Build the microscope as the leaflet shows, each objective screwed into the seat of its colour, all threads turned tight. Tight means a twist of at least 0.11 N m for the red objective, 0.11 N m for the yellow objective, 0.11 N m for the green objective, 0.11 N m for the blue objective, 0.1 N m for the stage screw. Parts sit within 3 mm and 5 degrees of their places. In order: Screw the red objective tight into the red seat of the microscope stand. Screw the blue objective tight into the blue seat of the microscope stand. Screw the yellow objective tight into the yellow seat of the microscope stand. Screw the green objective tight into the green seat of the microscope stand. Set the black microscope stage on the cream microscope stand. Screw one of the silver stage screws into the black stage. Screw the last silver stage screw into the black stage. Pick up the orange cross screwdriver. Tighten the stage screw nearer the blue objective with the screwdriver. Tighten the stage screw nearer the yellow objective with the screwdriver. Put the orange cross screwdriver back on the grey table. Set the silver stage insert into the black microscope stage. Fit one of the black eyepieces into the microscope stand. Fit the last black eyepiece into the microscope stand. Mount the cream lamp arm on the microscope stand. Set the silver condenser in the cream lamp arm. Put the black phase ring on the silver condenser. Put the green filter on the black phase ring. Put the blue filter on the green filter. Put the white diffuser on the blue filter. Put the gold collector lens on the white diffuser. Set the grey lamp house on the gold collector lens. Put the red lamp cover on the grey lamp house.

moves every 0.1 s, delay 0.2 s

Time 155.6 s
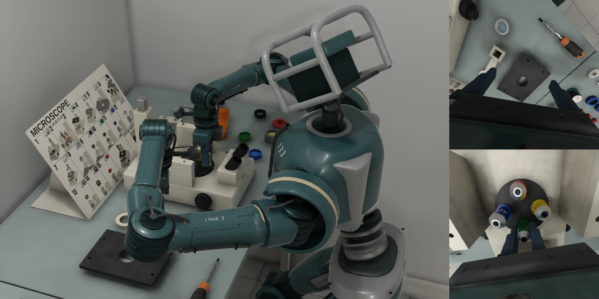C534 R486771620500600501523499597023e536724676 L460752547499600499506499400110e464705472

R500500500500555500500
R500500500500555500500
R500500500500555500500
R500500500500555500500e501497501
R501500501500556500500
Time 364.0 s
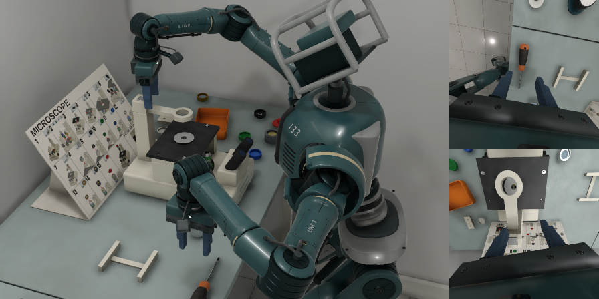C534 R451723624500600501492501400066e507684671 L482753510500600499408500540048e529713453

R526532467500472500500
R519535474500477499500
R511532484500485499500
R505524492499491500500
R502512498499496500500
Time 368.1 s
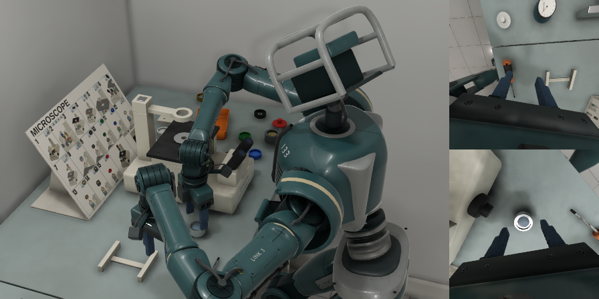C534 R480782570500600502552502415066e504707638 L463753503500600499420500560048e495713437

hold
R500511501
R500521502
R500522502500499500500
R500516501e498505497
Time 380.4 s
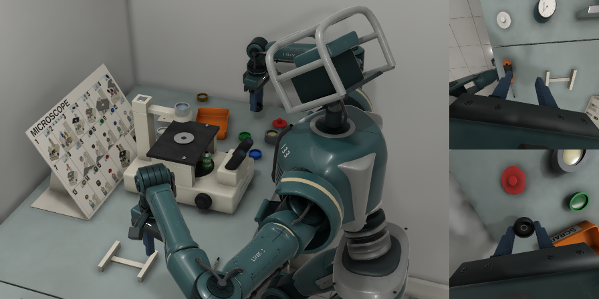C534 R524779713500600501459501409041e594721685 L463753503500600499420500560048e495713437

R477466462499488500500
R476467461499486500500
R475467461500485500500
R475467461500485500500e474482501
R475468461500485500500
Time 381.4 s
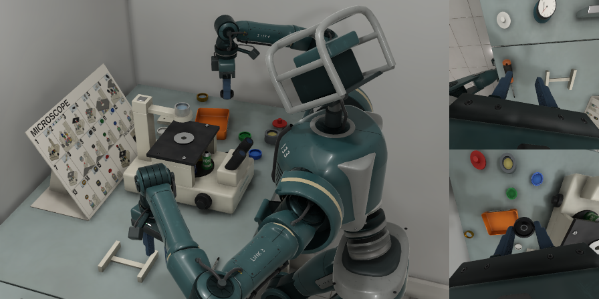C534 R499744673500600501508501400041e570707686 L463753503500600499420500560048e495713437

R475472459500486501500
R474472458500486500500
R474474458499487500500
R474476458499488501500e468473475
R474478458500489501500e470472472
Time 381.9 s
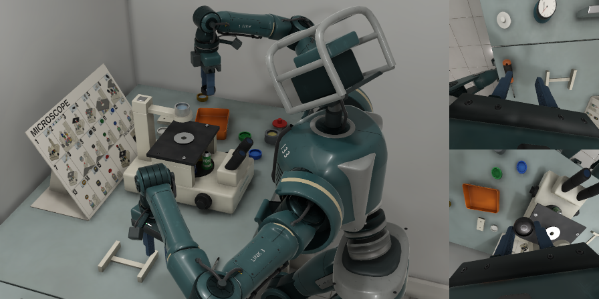C534 R485728651499600502535502406041e551696679 L463753503500600499420500560048e495713437

R475483460500491501500e471481473
R477492464500493500500e473490476
R484502475500495500500
R491509487
R497508495499499501500
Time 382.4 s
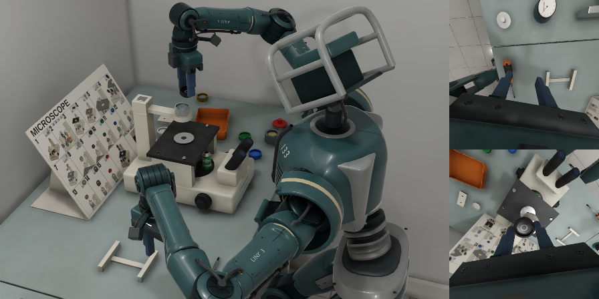C534 R472718630499600501551502414041e535685665 L463753503500600499420500560048e495713437

R499504499
hold
hold
hold
hold
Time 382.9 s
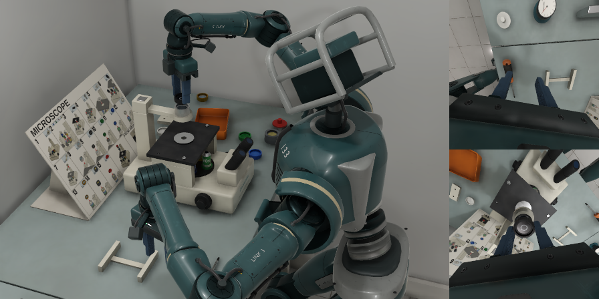C534 R470721626498600501553502415041e532686663 L463753503500600499420500560048e495713437

hold
R500504500
R500508501501500500500
R500509501
R500508500
R500507500
R499507501
hold
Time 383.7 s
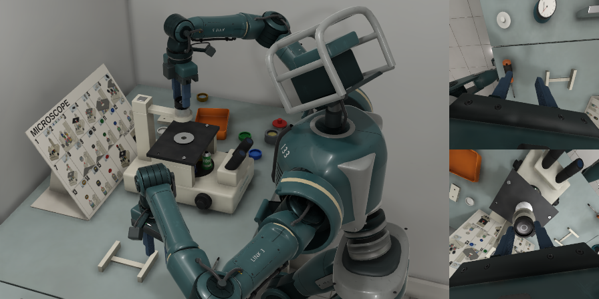C534 R470724626498600502554502416041e532687664 L463753503500600499420500560048e495713437

hold
R500502500500500500513
hold
hold
hold
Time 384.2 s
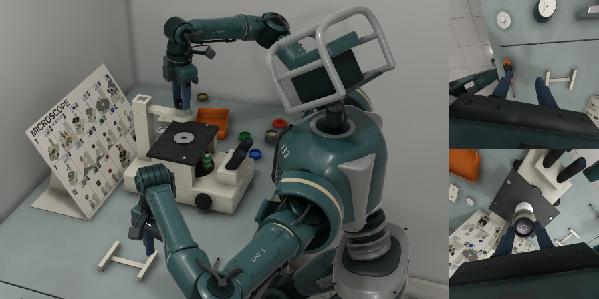C534 R469726627498600502553503416041e532688665 L463753503500600499420500560048e495713437

hold
R500499500
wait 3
R501489500500500500512
R502479502
R506480507500501500500
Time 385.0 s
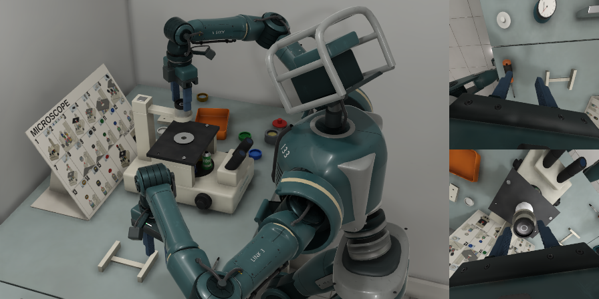C534 R469726627498600502553502416054e532688665 L463753503500600499420500560048e495713437

R512490515500503499500
R519505525500504499500
R524518531500505500500
R527527535500507500500e534516527
R527532535500508500500
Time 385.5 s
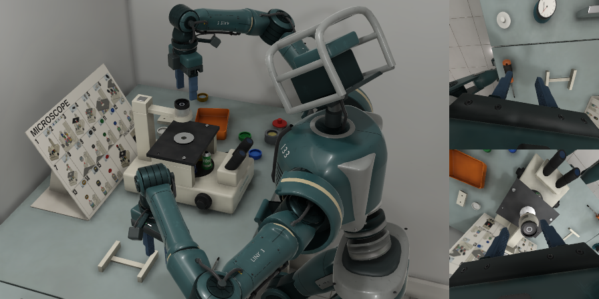C534 R474720633499600502550502414066e537687668 L463753503500600499420500560048e495713437

R526534534500509500500
R526536534500510499500
R525536533500510499500
R525537532500510499500
R524537532500510500500
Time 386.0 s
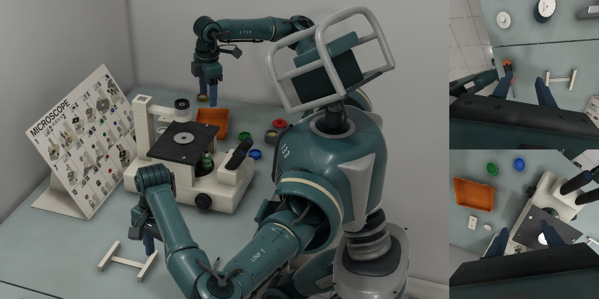C534 R489737651499600501537502407066e556698681 L463753503500600499420500560048e495713437

R524539533500510500500
R524538531500510500500
R524539530500509499500
R523540530500509499500
R523541530500508500500
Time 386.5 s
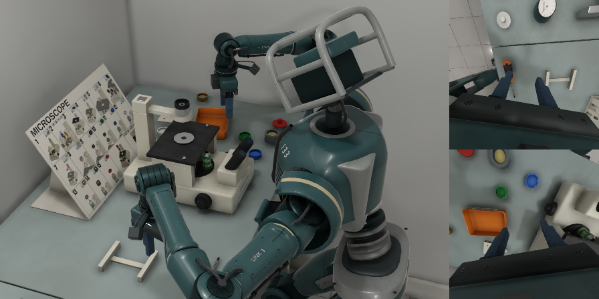C534 R502757668499600501519501402066e574711686 L463753503500600499420500560048e495713437

R522541528501507500500
R519538525501506500500
R514531519500505500500
R509522512
R503511505
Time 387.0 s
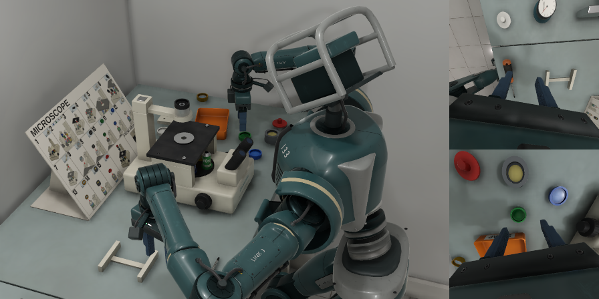C534 R513778682500600501506501400066e588719686 L463753503500600499420500560048e495713437

hold
hold
hold
hold
R499509498
R498517496
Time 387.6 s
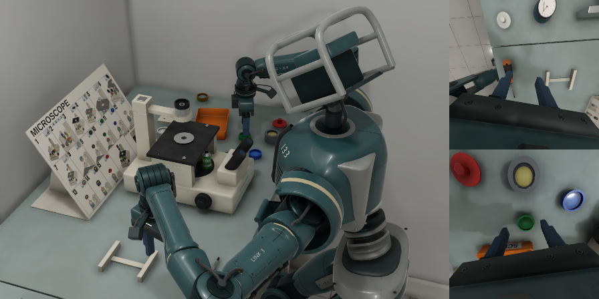C534 R515784685500600501504501400066e590721686 L463753503500600499420500560048e495713437

R498518497500501499500
R499513499
R500507500
hold
hold
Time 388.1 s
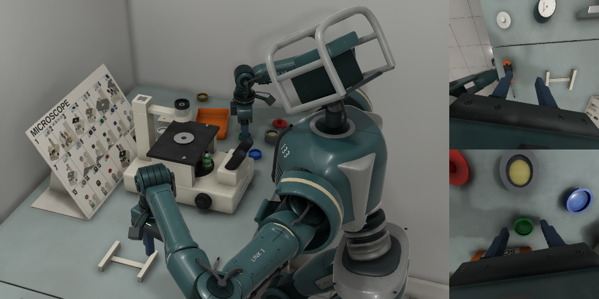C534 R515791684501600501503501400066e588721686 L463753503500600499420500560048e495713437

R500500500500500500460
R500500500500500500460
R500500500500500500460
R500499500500500500460
R500499500500500500460
R500500500500500501490
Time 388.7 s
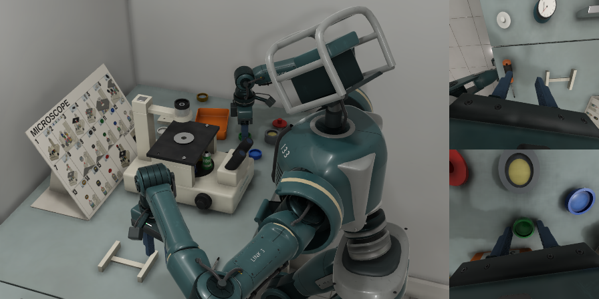C534 R515791684501600501503501400047e588721686 L463753503500600499420500560048e495713437

R500500500500500501490
R500500500500500500490
R500500500
hold
hold
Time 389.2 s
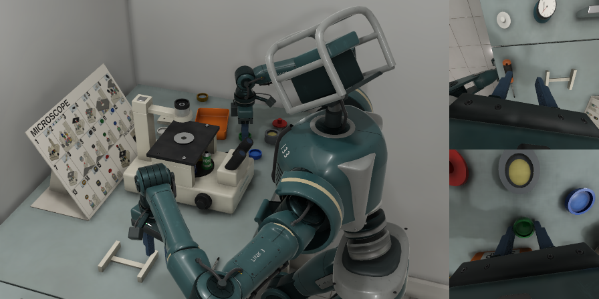C534 R515791684500600501503501400041e588721686 L463753503500600499420500560048e495713437

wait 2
R499486498500499500500
R497472496500498500500
R492460489500496500500e495491500
R487454483500495500500e488487501
R483453478500494500500e481484501
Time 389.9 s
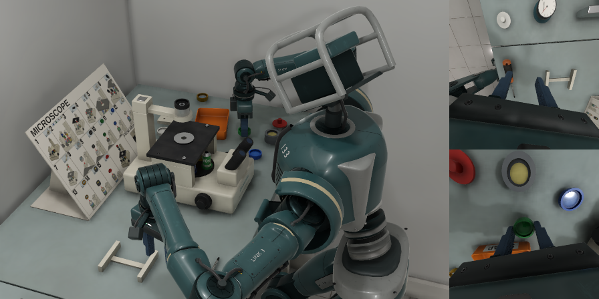C534 R514784683500600501505501400041e588721686 L463753503500600499420500560048e495713437

R481455475500493500500e477483501
R480456473500492500500e473482500
R479457472500491500500
R477458470500491500500
R477459470500491500500
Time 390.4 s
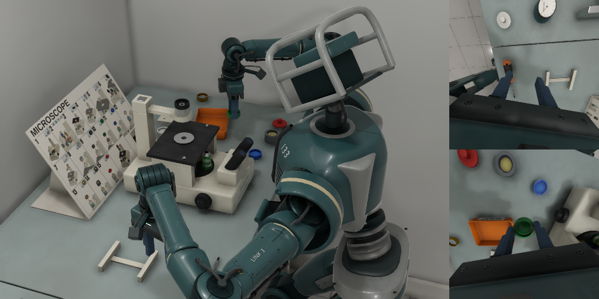C534 R504759671500600501517501402041e579713686 L463753503500600499420500560048e495713437

R477460470500491500500
R476461469500490500500
R476462468500490501500
R476463468499491501500
R475464467499491500500e467474480
